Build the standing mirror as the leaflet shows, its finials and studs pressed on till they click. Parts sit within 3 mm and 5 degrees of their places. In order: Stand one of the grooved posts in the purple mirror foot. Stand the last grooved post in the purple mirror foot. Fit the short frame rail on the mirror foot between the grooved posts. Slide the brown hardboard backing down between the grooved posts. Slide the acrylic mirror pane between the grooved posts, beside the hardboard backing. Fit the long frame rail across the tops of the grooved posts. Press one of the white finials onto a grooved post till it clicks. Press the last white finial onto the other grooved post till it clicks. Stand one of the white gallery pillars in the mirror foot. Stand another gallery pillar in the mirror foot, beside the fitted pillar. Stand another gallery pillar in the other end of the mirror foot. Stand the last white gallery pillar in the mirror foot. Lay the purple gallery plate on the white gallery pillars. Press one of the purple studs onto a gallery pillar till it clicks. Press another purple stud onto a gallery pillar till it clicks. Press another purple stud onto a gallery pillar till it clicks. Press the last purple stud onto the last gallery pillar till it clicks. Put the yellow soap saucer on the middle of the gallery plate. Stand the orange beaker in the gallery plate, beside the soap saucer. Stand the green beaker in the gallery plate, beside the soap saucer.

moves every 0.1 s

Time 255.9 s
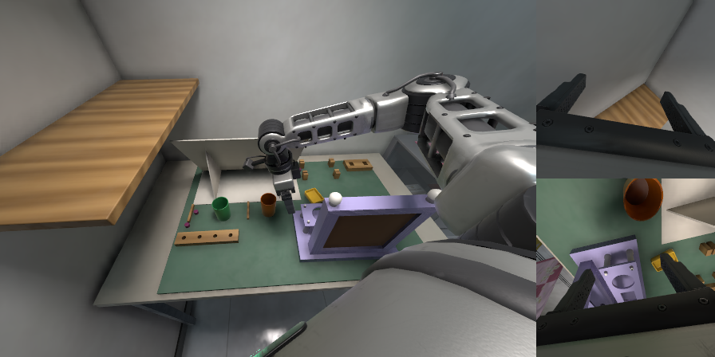C546 R513603337525597501494500600097e568530333 L404440323435545561568500573110e427461236 E471546

hold
R489504494500505503500
R477507488500511506500
R466511484501516509500
R457514482502520512500
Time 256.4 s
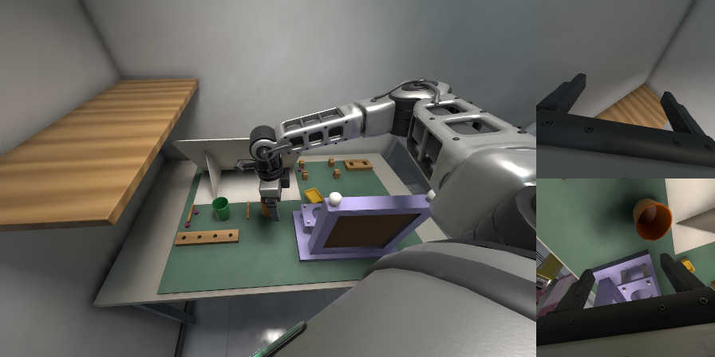C546 R502607331515599498513500599097e564533334 L404440323435545561568500573110e427461236 E471546

R451516481503522513500e476513504
R448515483504523513460e472514503
R447515487505523513460e470515502
R447516490506523513460
R447516493507524512482
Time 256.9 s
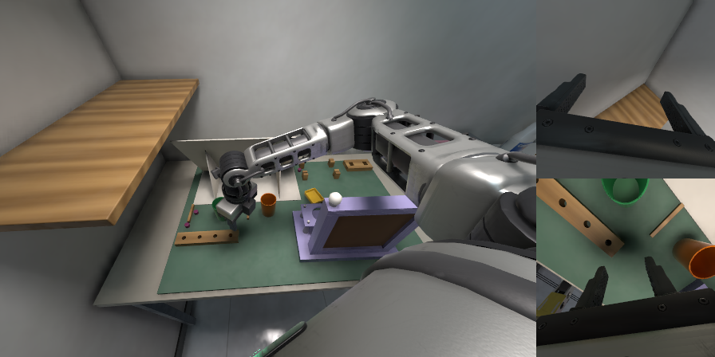C546 R473616323492599506554500584046e548541335 L404440323435545561568500573110e427461236 E471546

R447515497508524511500
R447515500509523511500
R447515503510523510500
R448515507511524508500
R449514510512524507500
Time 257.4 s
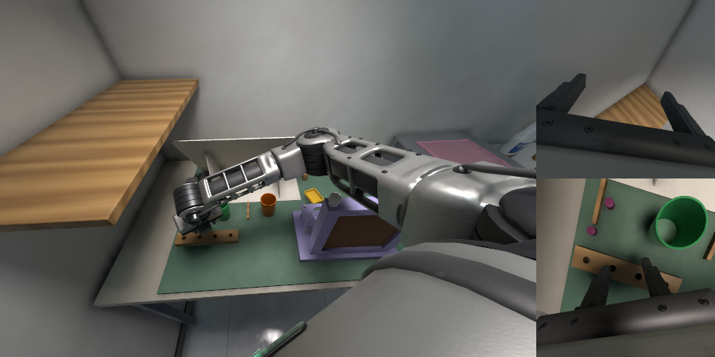C546 R444624323482594529585500553046e524553328 L404440323435545561568500573110e427461236 E471546

R453513512512522506500
R460511512511519505500
R471507510509514503500
R481504508507510502500
R491502505
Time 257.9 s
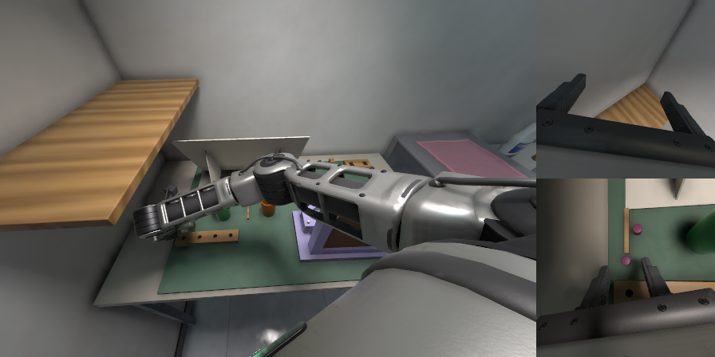C546 R427628328486587547596500528046e503558313 L404440323435545561568500573110e427461236 E471546

R498501502
hold
hold
R499508505
R499516509
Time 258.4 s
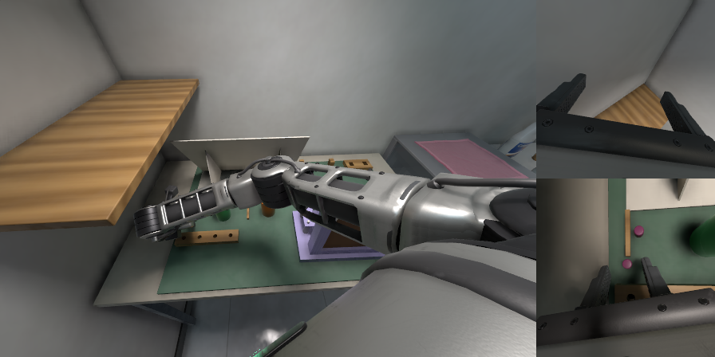C546 R426630329486586548596500527046e502559312 L404440323435545561568500573110e427461236 E471546

R499516509
R498512507
hold
R500501501
hold
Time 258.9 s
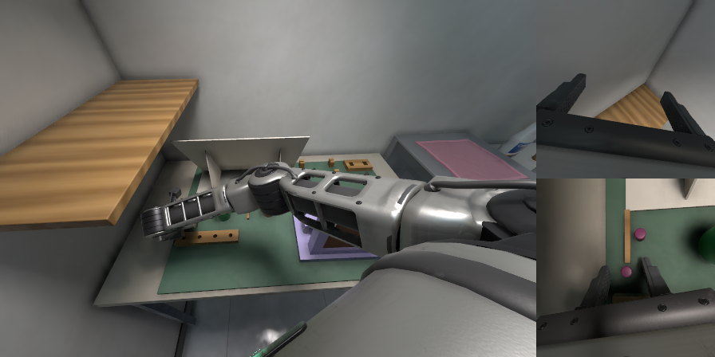C546 R426635332486587548596500527046e501561309 L404440323435545561568500573110e427461236 E471546

R500500500500501500460
R500500500500501500460
R500500500500500500465
R500500500
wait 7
R499501500
